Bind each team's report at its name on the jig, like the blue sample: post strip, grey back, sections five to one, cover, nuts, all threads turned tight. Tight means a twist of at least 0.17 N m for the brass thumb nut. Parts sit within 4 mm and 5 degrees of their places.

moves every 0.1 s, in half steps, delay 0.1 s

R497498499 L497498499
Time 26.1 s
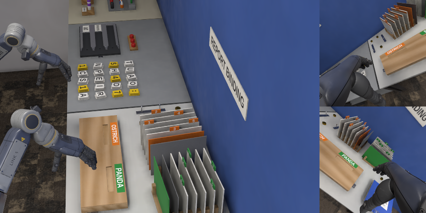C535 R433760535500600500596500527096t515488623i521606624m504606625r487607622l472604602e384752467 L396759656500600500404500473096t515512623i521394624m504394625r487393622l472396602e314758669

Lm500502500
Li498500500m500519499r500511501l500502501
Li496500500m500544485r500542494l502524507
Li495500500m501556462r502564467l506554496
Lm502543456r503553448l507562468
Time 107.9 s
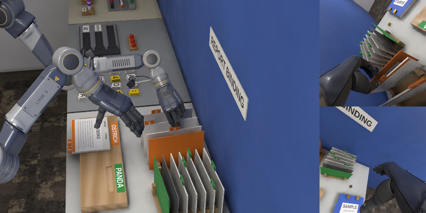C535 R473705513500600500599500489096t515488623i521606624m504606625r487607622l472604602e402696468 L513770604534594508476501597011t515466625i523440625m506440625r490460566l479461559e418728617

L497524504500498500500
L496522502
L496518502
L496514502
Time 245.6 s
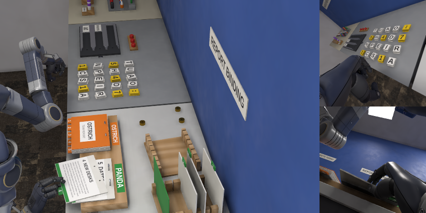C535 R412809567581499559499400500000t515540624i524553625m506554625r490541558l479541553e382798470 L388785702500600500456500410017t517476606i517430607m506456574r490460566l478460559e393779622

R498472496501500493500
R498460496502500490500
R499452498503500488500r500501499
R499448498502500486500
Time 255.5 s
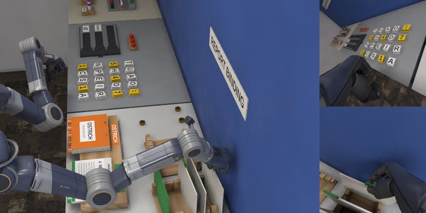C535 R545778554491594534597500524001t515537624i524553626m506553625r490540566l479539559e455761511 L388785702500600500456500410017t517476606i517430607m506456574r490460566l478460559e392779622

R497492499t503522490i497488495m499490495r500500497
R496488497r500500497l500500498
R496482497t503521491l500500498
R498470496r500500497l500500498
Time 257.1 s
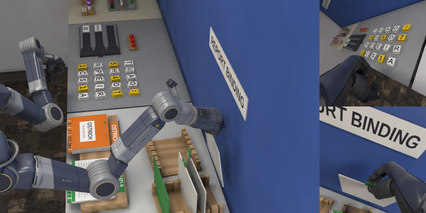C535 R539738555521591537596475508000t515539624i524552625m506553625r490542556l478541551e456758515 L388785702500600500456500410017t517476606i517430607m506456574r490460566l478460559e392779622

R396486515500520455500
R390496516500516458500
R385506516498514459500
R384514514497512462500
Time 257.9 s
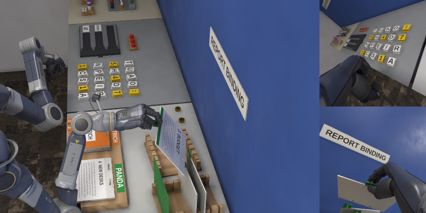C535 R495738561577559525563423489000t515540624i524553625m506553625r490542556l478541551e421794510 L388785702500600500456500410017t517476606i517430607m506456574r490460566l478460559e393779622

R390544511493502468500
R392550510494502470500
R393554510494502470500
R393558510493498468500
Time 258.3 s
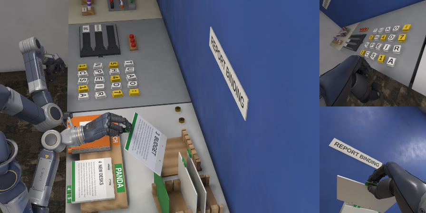C535 R471746563589540521542410491000t515540624i524553626m506554625r490542556l478541551e399802496 L387785702500600500456500410017t517476606i517430607m506456574r490460566l478460559e393779622

R395562509494496470500
R398568510494496470500
R402572508494494470500
R403576507494492470500
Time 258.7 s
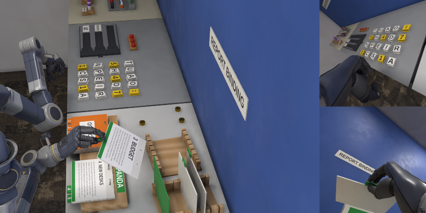C535 R449758565596519521521402495000t515540624i524553626m506554625r490542556l478541551e383801481 L387785702500600500456500410017t517476606i517430607m506456574r490460566l478460559e393779622

R408580507494490470500
R413584504495488471500i496487494r500501500
R423588502497484470500
R433590499497478470500
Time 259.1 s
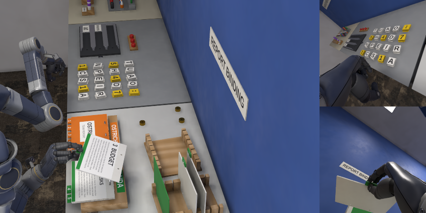C535 R429774567596499528499400499000t515540624i524553626m506554625r490542556l478541551e379799474 L387785702500600500456500410017t517476606i517430607m506456574r490460566l478460559e393779622

R451584499498476472500
R475566499498476479500
R495542498499482485500
R498520496499490494500
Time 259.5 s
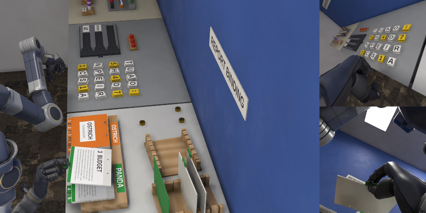C535 R418790568588481544480402497000t515540623i524554626m506554625r490543556l478541551e380798473 L387785702500600500456500410017t517476606i517430607m506456574r490460566l478460559e393779622

R499506498
R499500498500500500500
R499500498
hold
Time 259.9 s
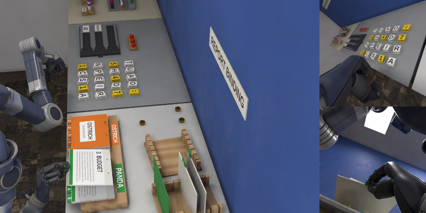C535 R418793568585478548477403497000t515540623i524554626m506554625r490543556l478541551e380798473 L388785702500600500456500410017t517476606i517430607m506456574r490460566l478460559e393779622

R499502498502500499500
R501506497507500501500
R501508497512502501500
R502510499512502503500
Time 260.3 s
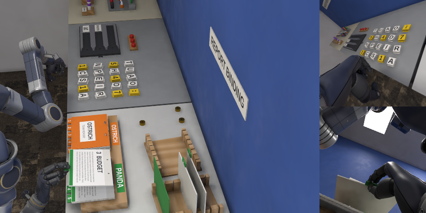C535 R418793568585478548478403494000t515540623i524554626m506554625r490543556l478541551e381799474 L388785702500600500456500410017t517476606i517430607m506456574r490460566l478460559e393779622

R502510499511500504500
R502512499
R499514498
R498512496
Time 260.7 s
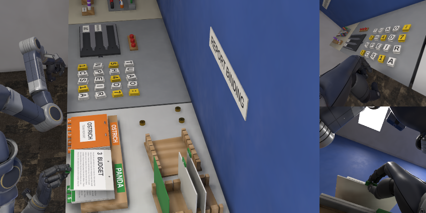C535 R419796568586476545480403488000t515540623i524554626m506554625r490543556l478541551e384800478 L388785702500600500456500410017t517476606i517430607m506456574r490460566l478460559e393779622

R498508496
R500506496
R501506497
R500506500
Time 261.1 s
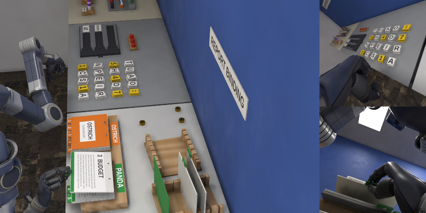C535 R419798568586476546480403488000t515540623i524554626m506554625r490543556l478541551e385800479 L387785702500600500456500410017t517476606i517430607m506456574r490460566l478460559e393779622

R498506501t502520491i497485494
R499510498
R498514496
R498514496
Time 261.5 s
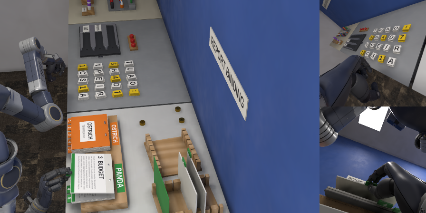C535 R419800568586476545480403488000t515540623i525553626m506554625r490543556l478541551e386801480 L388785702500600500456500410017t517476606i517430607m506456574r490460566l478460559e393779622

R499512498
hold
hold
hold
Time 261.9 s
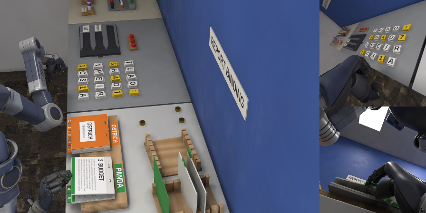C535 R419803568586476545479403488000t515540623i526552626m506554625r490543556l478541551e387801482 L388785702500600500456500410017t517476606i517430607m506456574r490460566l478460559e393779622

R498500496t502513496i497492497m500493497
Rt500502499i499499499m500499499
Rt500499500i500501500m500501500
Rt500498500i500502500m500503500
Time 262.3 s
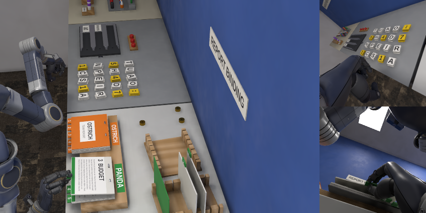C535 R419803568586476545480403488000t515539624i526553626m506554626r490543556l478541551e387801482 L388785702500600500456500410017t517476606i517430607m506456574r490460566l478460559e393779622

Rt500497500i500503500m500504500
Rt500497500m500504500
hold
R499500498t500498500
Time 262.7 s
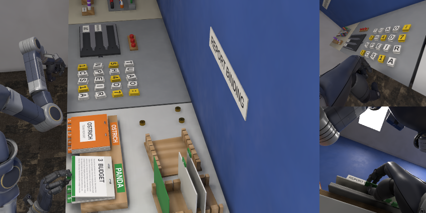C535 R419803568586476545479403488007t515535624i526556626m506558625r490543556l478541551e387801482 L387785702500600500456500410017t517476606i517430607m506456574r490460566l478460559e393779622

R497500499
R494498496
R489500496t500500499
R484502494501496502500t500501499
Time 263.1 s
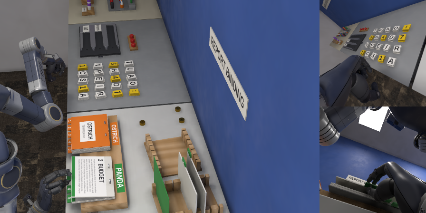C535 R418803568586476545479403488010t515533624i526557626m506559625r490543556l478541551e387801482 L388785702500600500456500410017t517476606i517430607m506456574r490460566l478460559e393779622

R480504492500490509500
R473502491499480516500
R468500489499472521500t500502500e466486452
R462498485501468524500e464480444
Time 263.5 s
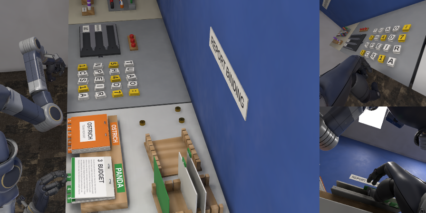C535 R414804567583482552487402487010t515533623i526557626m506559625r490543556l478541551e385800478 L388785702500600500456500410017t517476606i517430607m506456574r490460566l478460559e393779622

R465494488500474527500i500503500m500501500r500499502l500499501
R481484494495496527500t500500501i499503500r500497504l500499503
R508472498490516529500r500498507
R543460501486526536500t500499501i498501500l501499506
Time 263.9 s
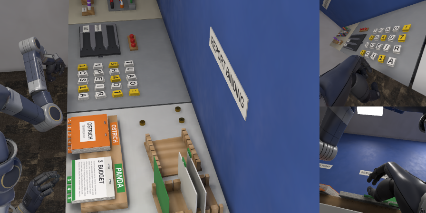C535 R407803566576498565508401488010t515535623i526559626m506560625r490542558l478541552e379796468 L387785702500600500456500410017t517476606i517430607m506456574r490460566l478460559e393779622

R569452500486526540500r500500504l501499504
R588448497488522539500r500500502l500500503
R598448497491518536500r500500502l500500502e468492502
R604450494492514533500r500500502
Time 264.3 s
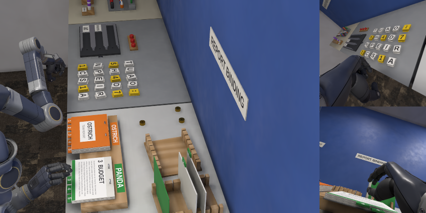C535 R422794566583527549535406494011t515534624i524560626m506560626r490541564l479540557e373794465 L387785702500600500456500410017t517476606i517430607m506456574r490460566l478460559e393779622

R607452492491512531500
R611454490491510531500
R610456489493508530500l501500501
R608456485494506529500
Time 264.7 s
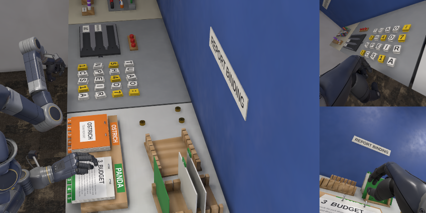C535 R445785564577551538557418495011t515534624i524560626m506560626r490541566l478540559e369795471 L387785702500600500456500410017t517476606i517430607m506456574r490460566l478460559e393779622

R608458483494506529500
R609460482493504528500
R611462482493502528500
R612464479493502528500
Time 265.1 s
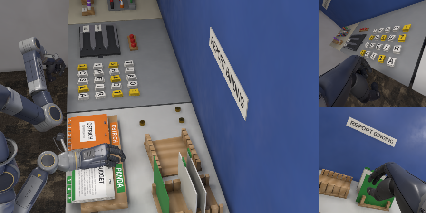C535 R468777561565568533573432496011t515534624i524560626m506560626r490541566l479539560e382801486 L387785702500600500456500410017t517476606i517430607m506456574r490460566l478460559e392779622

R612464474493500530500
R611466473493498530500
R610470471493496530500 L498498496
R611474468493494530500
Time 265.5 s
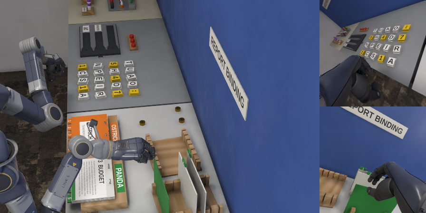C535 R492770557549583529586449499011t515534624i524560626m506560626r490541566l479539560e412799499 L388785702500600500456500410017t517476606i517430607m506456574r490460566l478460559e392779622

R610480464493490530500
R604492463492484529500
R588504466492480524500
R557518475493478517500
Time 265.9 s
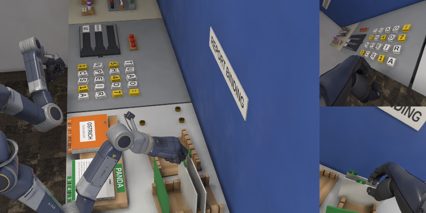C535 R515766550526593526595471510011t515534624i524560626m506560626r490541566l479539560e437786502 L388785702500600500456500410017t517476606i517430607m506456574r490460566l478460559e392779622

R527522487496480511500
R506514495
R499504498500498500500
hold
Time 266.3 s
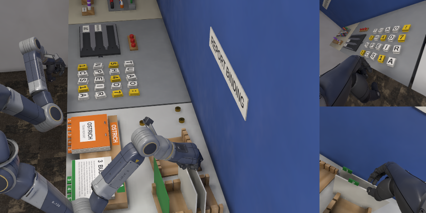C535 R523770546514596525595480523011t515534624i524560626m506560626r490541566l479539560e443781500 L388785702500600500456500410017t517476606i517430607m506456574r490460566l478460559e392779622

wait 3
R499500498
hold
hold
R498516501498500501500
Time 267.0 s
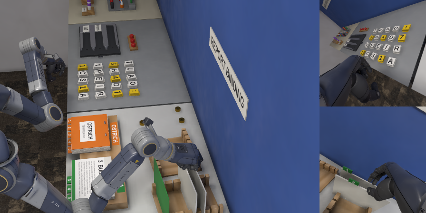C535 R523770546514596525595480523011t515534624i524560626m506560626r490541566l479539560e443781500 L388785702500600500456500410017t517476606i517430607m506456574r490460566l478460559e392779622

R498530501e489510492
R498534501
R497532499
R498528501
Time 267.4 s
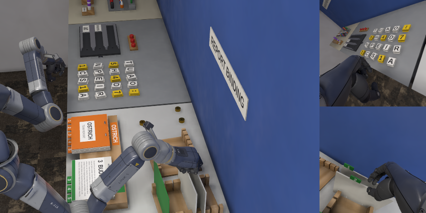C535 R523775547513596524595481523011t515534624i524560626m506560626r490541566l479539560e441783498 L388785702500600500456500410017t517476606i517430607m506456574r490460566l478460559e392779622

R497522499
R497514499
R497508499
hold
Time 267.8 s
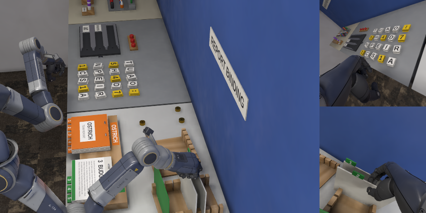C535 R523781547514596524595481523011t515534624i524560626m506560625r490541566l479539560e438785498 L388785702500600500456500410017t517476606i517430607m506456574r490460566l478460559e392779622

R499500498
Rm501500500
hold
hold
Rm500501500
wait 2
R499496498
hold
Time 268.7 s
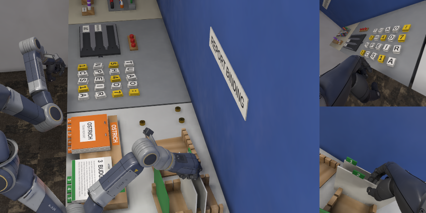C535 R523781547513596524595481523011t515534624i524560626m506560625r490541566l479539560e438785498 L388785702500600500456500410017t517476606i517430607m506456574r490460566l478460559e392779622

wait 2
Rt500505500i500493499m500495500
hold
Rt500505500m500495500
Rt500505500i500495500m500495500
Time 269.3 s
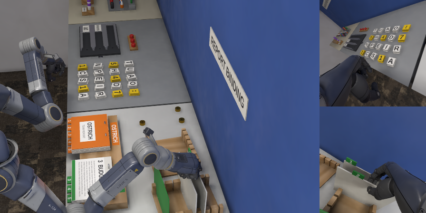C535 R523781547514596524595481523004t515537625i524555625m507557625r490541566l479539560e438785498 L388785702500600500456500410017t517476606i517430607m506456574r490460566l478460559e392779622

Rt500500499i500501500m500495500
Rt501509497i499496498m499497498r500500499l500500499
Rt502518493i498492496m499494496r500500497l500500497
Rt503525489i497489495m499491494
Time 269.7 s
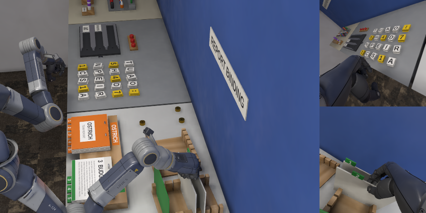C535 R523781547513596524595481523001t515537624i524554625m507553626r490541566l479540560e438785498 L388785702500600500456500410017t517476606i517430607m506456574r490460566l478460559e392779622

Rt503523490r500500497
Ri497488495m499490494r500500497l501500498
Rl501501498
Rr500500497l501501498
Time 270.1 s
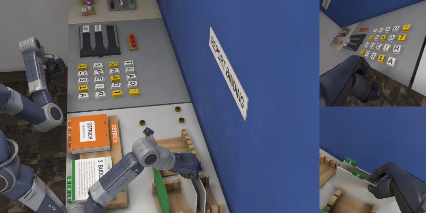C535 R523781547513596524595481523000t515540624i523554625m506554625r490540562l479540556e438785498 L388785702500600500456500410017t517476606i517430607m506456574r490460566l478460559e392779622

R497494499r500500497l500500498
R497490499
R499480498m500490495r500501497l500500498
R498470496
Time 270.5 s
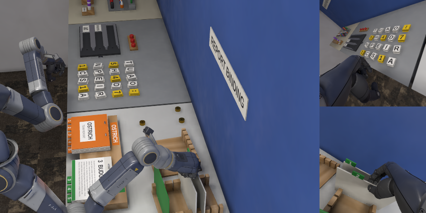C535 R523780547513596524595481523000t515540624i523554625m506553625r490540559l479540554e438785498 L388785702500600500456500410017t517476606i517430607m506456574r490460566l478460559e392779622

R497458499
R497446499t502522491r499501499l500501499
R499434498
R499424498
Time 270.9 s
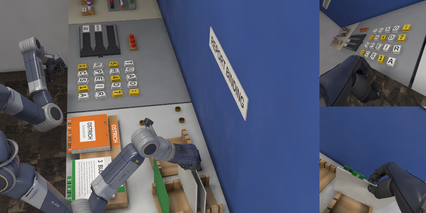C535 R523770547514596524595481523000t515540624i523554625m507554625r490542557l479541552e442781499 L388785702500600500456500410017t517476606i517430607m506456574r490460566l478460559e392779622

R499416498r500501499l500501499
R496408497
R484408503503500496500
R462416514509502491500
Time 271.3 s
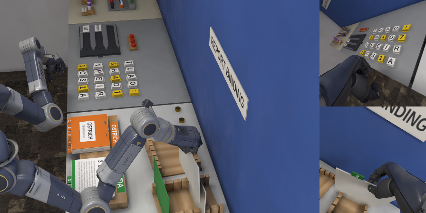C535 R523751547514596525595480523000t515540624i523553625m507554625r490543556l478542551e451771502 L388785702500600500456500410017t517476606i517430607m506456574r490460566l478460559e392779622

R434432525513504485500
R409450533513506476500
R393470536512506470500e466544512
R386486535511506468500e457552508
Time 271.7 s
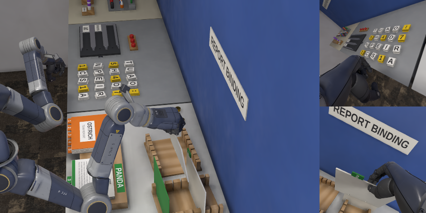C535 R508738554529590532592465517000t515540624i523553625m507554625r490543556l478542551e451770506 L388785702500600500456500410017t517476606i517430607m506456574r490460566l478460559e392779622

R385500534508506467500
R386512531508506465500
R386522527507506463500
R387530524506504462500
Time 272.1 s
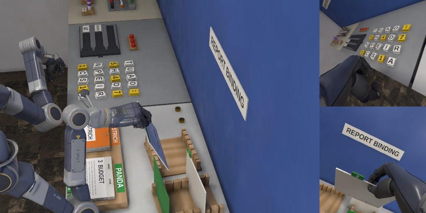C535 R484738561552577536580441510000t515540624i523553625m507554625r490543556l478542551e439783507 L388785702500600500456500410017t517476606i517430607m506456574r490460566l478460559e392779622

R392538519507504463500
R398542514508504465500
R405544511506504466500
R413546509504504467500
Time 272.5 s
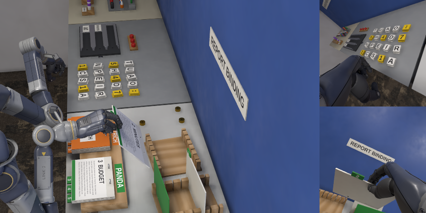C535 R462745565572559537562421504000t515540624i523553625m507554625r490543556l478542551e414798500 L387785702500600499456500410017t517476606i517430607m506456574r490460566l478460559e392779622

R422550509503504470500
R427552506502502472500
R427558506502502472500
R424564504502502468500
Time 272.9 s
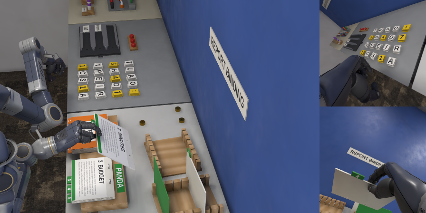C535 R446756567584541535543410500000t514540624i523553625m507554625r490543556l478542551e380801484 L387785702500600500456500410017t517476606i517430607m506456574r490460566l478460559e393779622

R425574501503502465500
R426584498502502463500
R430590494501502462500
R440594491501502462500
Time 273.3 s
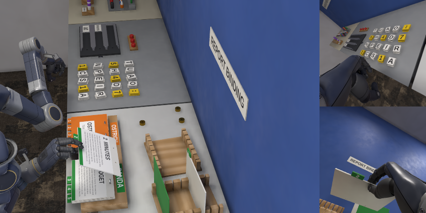C535 R430772568592517535519402499000t514540624i523553625m507554625r490543556l478542551e369796472 L387785702500600500456500410017t517476606i517430607m506456574r490460566l478460559e393779622

R461588492501502466500
R486570494498500474500
R500544496498500483500t504522490m498488493
hold
